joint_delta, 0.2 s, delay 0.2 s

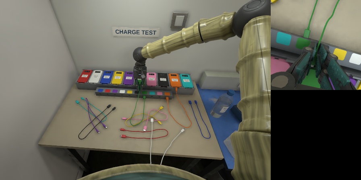R joints 115 31 44 97 -62 -60 63, 756 -170 884, -11 2 -99, 27 96 -1, 11. Torso joints 644. Base. Camera 130 -17 1495, 70 -14 -70, -19 -98 0

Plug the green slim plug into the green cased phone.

R496496501485505496490489 B500500500
